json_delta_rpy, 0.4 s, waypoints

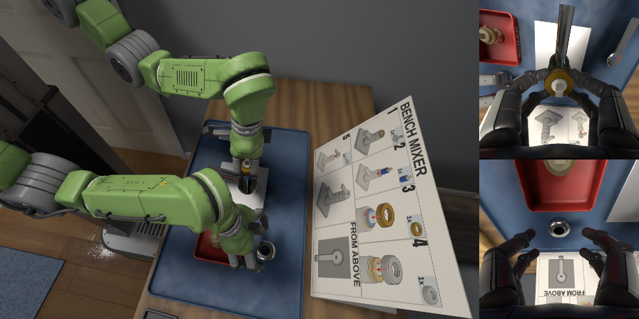R 602 -193 909, 34 0 -94, -1 100 0, 69, tips 18 -43 147, 18 42 147, -18 42 146, -18 -42 146. L 556 -22 969, 0 0 -100, -8 100 0, 27, tips 19 21 146, 18 -22 146, -18 -21 146, -18 21 146. Base. Camera 607 -306 1463, -13 51 -85, 98 18 -4

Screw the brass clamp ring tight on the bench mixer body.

{"right": {"position": {"x": -0.4, "y": -0.2, "z": 0.2}, "thumb": {"thumb_x": 0.1, "thumb_y": -0.2, "thumb_z": -0.1}, "index": {"index_x": 0.0, "index_y": 0.3, "index_z": 0.0}, "middle": {"middle_x": 0.0, "middle_y": 0.3, "middle_z": 0.0}, "ring": {"ring_x": 0.0, "ring_y": -0.3, "ring_z": 0.0}}, "left": {"position": {"x": -0.8, "y": -0.4, "z": 1.0}, "rotation": {"roll": -0.1, "pitch": -0.2, "yaw": -50.7}, "grip": 0.10, "thumb": {"thumb_x": -1.2, "thumb_y": -15.6, "thumb_z": -5.9}, "index": {"index_x": 0.0, "index_y": 22.4, "index_z": -8.9}, "middle": {"middle_x": 0.0, "middle_y": 23.5, "middle_z": -9.9}, "ring": {"ring_x": 0.0, "ring_y": -21.9, "ring_z": -8.9}}, "base": {"forward": -0.1, "left": 0.0, "turn_left": 0.0}}
